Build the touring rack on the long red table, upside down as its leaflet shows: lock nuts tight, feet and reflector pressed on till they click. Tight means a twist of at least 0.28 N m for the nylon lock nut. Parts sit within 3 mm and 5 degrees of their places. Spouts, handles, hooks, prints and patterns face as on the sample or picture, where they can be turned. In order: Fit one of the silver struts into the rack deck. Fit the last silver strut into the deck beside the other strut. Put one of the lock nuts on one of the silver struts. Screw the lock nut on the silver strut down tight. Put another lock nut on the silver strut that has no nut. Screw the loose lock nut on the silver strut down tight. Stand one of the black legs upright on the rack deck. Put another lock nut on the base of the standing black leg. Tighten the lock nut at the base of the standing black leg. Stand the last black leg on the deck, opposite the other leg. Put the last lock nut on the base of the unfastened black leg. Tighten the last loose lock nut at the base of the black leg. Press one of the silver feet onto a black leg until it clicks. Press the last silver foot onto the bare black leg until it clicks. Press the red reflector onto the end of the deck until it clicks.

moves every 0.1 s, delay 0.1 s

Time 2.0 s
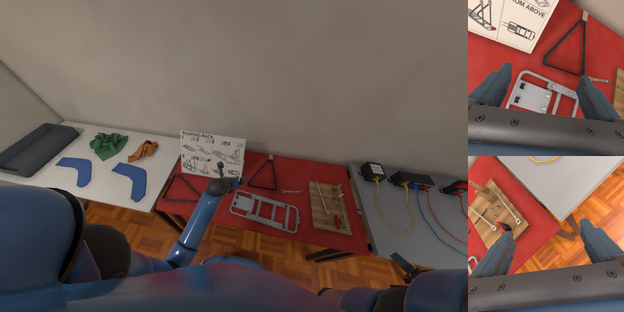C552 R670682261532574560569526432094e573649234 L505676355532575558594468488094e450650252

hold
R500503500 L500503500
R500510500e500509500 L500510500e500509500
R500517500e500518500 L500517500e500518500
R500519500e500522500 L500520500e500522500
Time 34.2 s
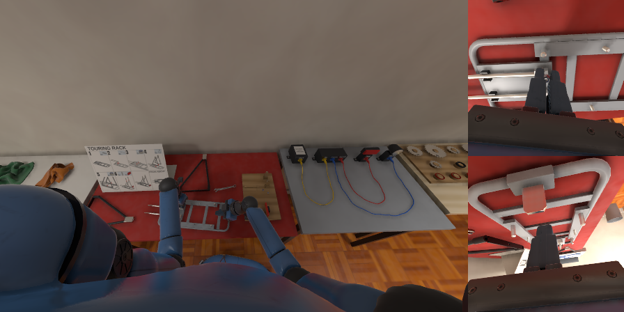C552 R480710322431572506491500400000e552650247 L428711333500600500596500474009e450651256

hold
L500500500500500500500
hold
hold
R500504499 L500503499
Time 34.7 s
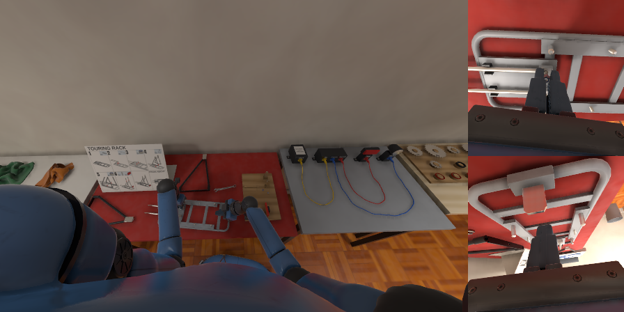C552 R479710322431572506491500400000e552650247 L428711332500600500597500477009e450651256

R500508499 L500507498
R500512499 L500509498
R500514499 L500508499
R500512500
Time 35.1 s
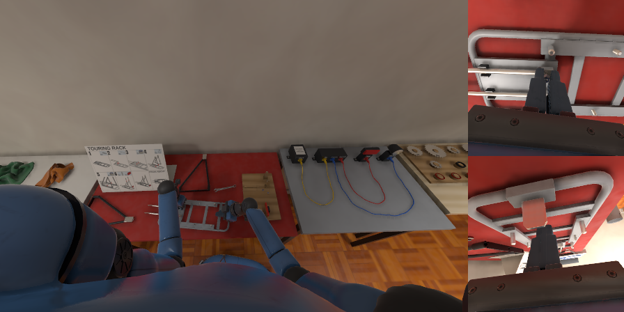C552 R479715321431572506491500400000e552650248 L428714332500600500597500477009e451651255

R500508500 L501501500
R500506500
R501506500
hold
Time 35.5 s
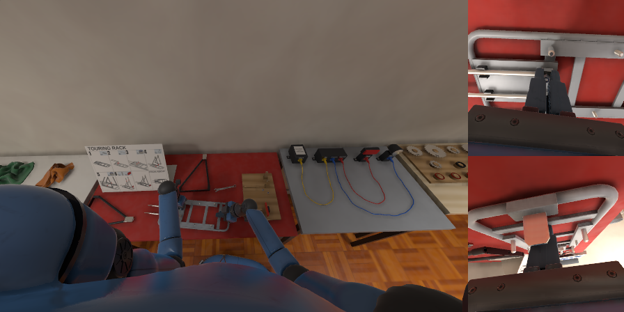C552 R479717322430572507491500400000e551649249 L428715332500600500597500477009e450651256

R500507500
L500500500500500500500
hold
L500500500500503500500
L501500500500517500500
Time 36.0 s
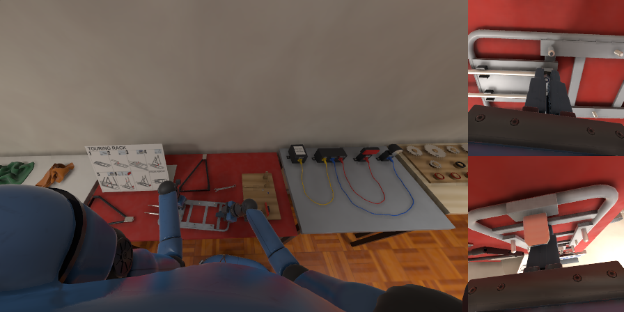C551 R479717322430571506491500400000e551649249 L428715332500600500597500476009e450651256

L501500500500533500500
L501500500500546500500
L501501500500554500500
L501501500500557500500
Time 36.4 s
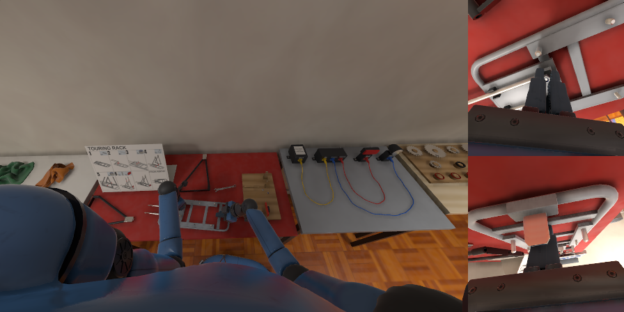C551 R479717322430571506491500400000e551649249 L428715332500600501572501430009e451651256

L501501500499557500500
L501501500499558500500
L501501500500558500500
L501501500500558500500
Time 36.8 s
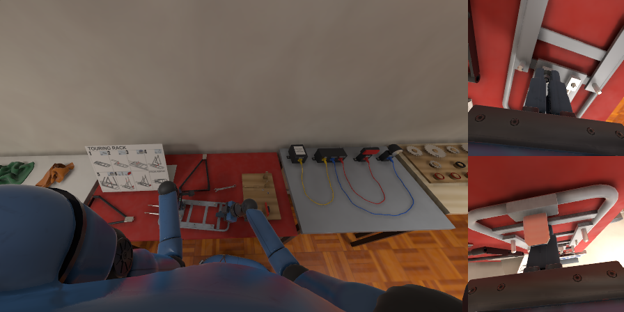C551 R479717322430571506491500400000e551649250 L428715332500600501495501400009e450651256

L501501499499558500500
L501501499499558500500
L501501499499558500500
L501501499499558500500
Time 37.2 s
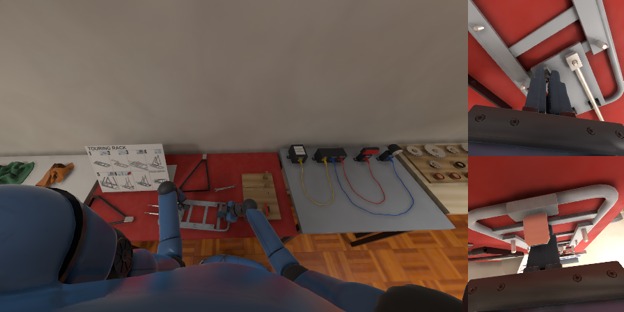C551 R479717322430571506491500400000e551649249 L428715332500600501421501439009e451651256

L501501499499557500500
L501501499500557500500
L500501499500558500500
L500501499499558501500
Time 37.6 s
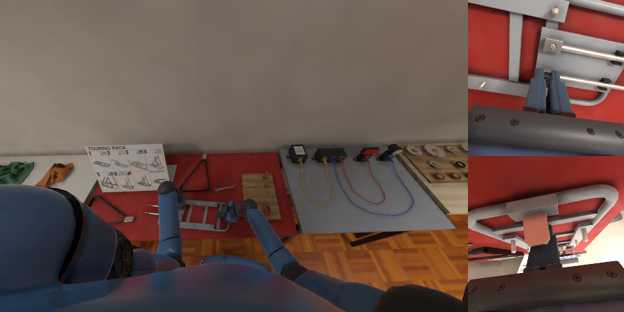C552 R479717322430571506491500400000e551649249 L428715332501600501402500520009e450651256

L500501499499558501500
L500501499499558500500
L500501500499558500500
L500501500500558500500
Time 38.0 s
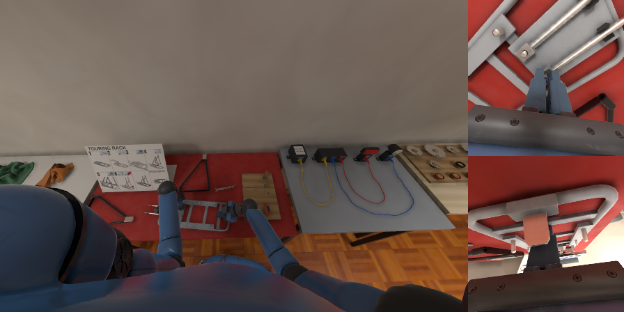C551 R479717322430571506491500400000e551649249 L428715332500600500461500592009e450651256

L500501500500558500500
L500501500500557501500
L500501500500555501500
L500501500499545500500
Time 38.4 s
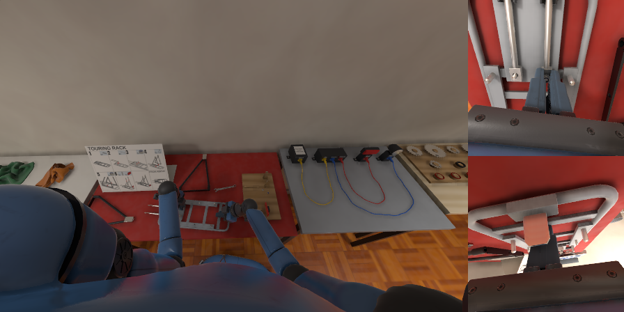C551 R479717322430571506491500400000e551649250 L428715332500600500534500594009e450651256

L500501500499533500500
L500501500500518500500
hold
L500501500499501500500
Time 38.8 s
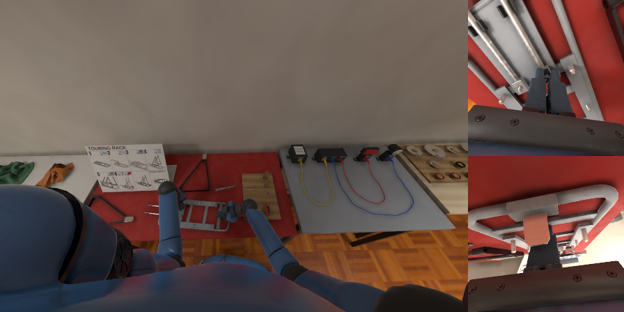C551 R479717322430571506491500400000e551649249 L428715332500600500568500573009e450651256

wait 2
L500501500500500500510
L500501500500500500507
hold
L500501500499500500500
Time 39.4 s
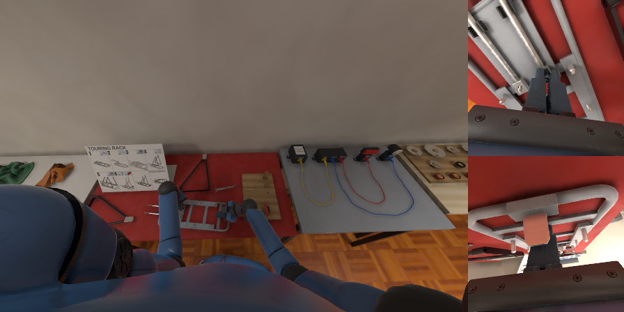C551 R479717322430571506491500400000e551649249 L428715332500600501569500573009e450651256

hold
hold
L500500501500497500500
L500500501500483500500
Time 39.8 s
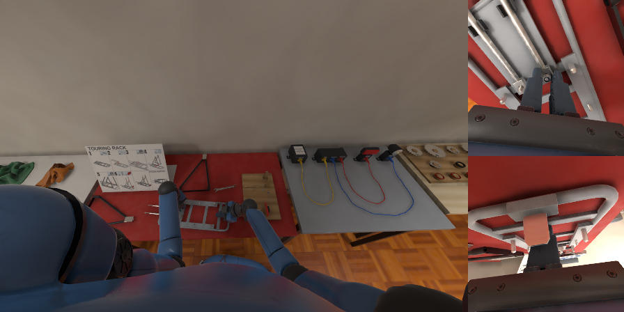C551 R479717322430571506491500400000e551649250 L428715332500600500569500573016e450651256

L499501501500467500500
L499501501500455500500
L500500501500447500500
L500500501500444500500
